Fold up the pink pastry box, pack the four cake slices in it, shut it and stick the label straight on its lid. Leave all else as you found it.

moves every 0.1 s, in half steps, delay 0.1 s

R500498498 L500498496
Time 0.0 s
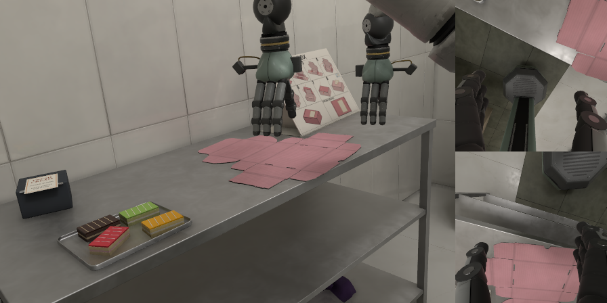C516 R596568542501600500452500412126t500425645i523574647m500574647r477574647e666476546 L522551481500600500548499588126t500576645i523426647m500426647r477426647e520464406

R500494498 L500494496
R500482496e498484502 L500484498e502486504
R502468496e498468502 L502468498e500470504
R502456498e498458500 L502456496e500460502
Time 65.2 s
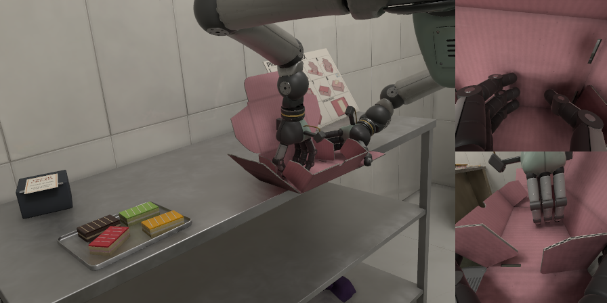C516 R560594535423527442439497579126t500398625i523602629m500600630r477600630e681538555 L533596526497599515421506439035t500529643i523471645m500476646r477475646e496492463

R490490501494506495500t500504504i500498502m500498502r500498502
R493490505499500494500t500504503
R493490507i500497503m500498502r500498502
R495494506502498498500i500497502m500498501
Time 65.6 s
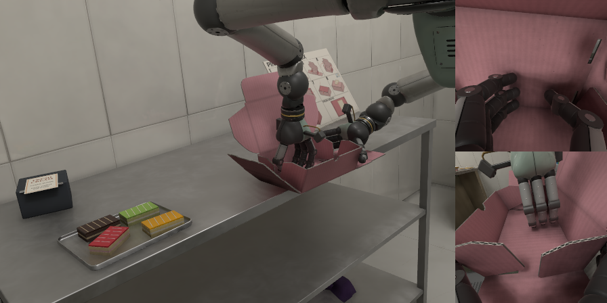C516 R559593536423529443440500580126t500401628i523601630m500599632r477599631e681537555 L533596526497599515421506439035t500529643i523471645m500476646r477475646e496492463

R500496504
R502498504
R502500504r500499500
R501500506t500502502
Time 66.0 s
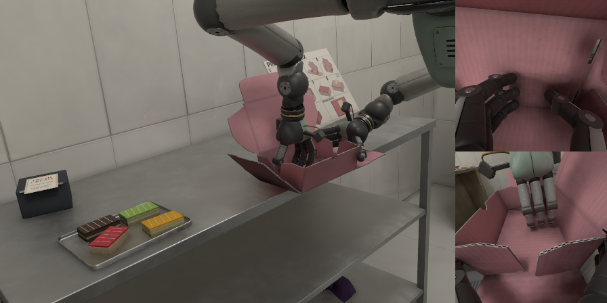C516 R560593537424529442439500580126t500402628i523599631m500597632r477598632e681537555 L533596526497599515421506439035t500529643i523471645m500476646r477475646e496492463

R503500506t500503503i500499501m500499501r500499501
Rt500504504i500498502r500498501
R502500502t500505504i500497502m500497502
R502500502t500506504i500497502m500497502r500497502
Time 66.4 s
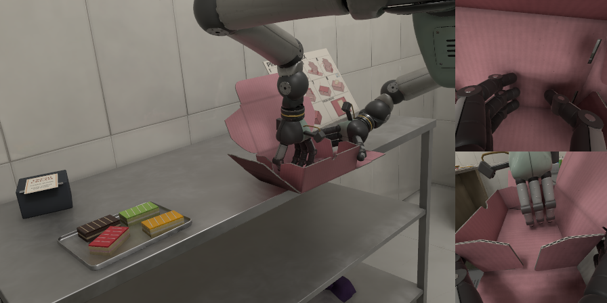C516 R560593538424529442439500580126t500403630i523598632m500596633r477596633e681536556 L533596526497599515421506439035t500529643i523471645m500476646r477475646e496492463

Rt500506504i500496502m500496502r500497501
R500500500t500506504i500496502m500496502r500497502
R502500500t500506504r500497502
Rt500507505i500496503m500497502r500496502
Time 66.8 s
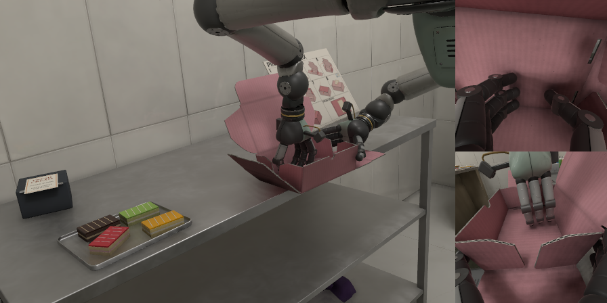C516 R561593539424529442439500580126t500408633i523594634m500591636r477592635e681536556 L533596526497599515421506439035t500529643i523471645m500476646r477475646e496492463

R500500502t500508505i500495503m500496502r500495502
Rt500509506i500493504m500494503r500494503
Rt500509506i500493504m500494503r500495503
Rt500509506i500493504m500494503r500495503
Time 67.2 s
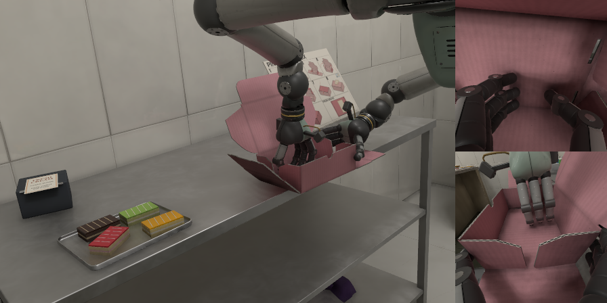C516 R561592539424529442439500580126t500413637i523590637m500586638r477586638e682536556 L533596526497599515421506439035t500529643i523471645m500476646r477475646e496492463

Rt500510505i500493504m500494503r500494503
Rt500511505i500492504m500494503r500494503
Rt500512505i500492504m500494503r500494503
Rt500511505i500494503
